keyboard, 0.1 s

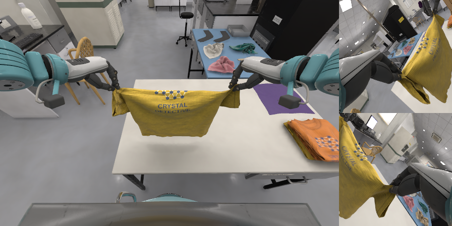R 209 266 320, -16 94 31, -44 -34 83, 0, tips 15 40 125, 21 50 126, 5 48 125. L -178 266 318, 20 94 28, -55 34 -76, 0, tips 14 -40 125, 22 -50 126, 5 -49 124. Base. Head 0 52. Camera 1446, 0 79 62, 100 0 0

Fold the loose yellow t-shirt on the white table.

R> f12 w2 L> d1 f12 w2
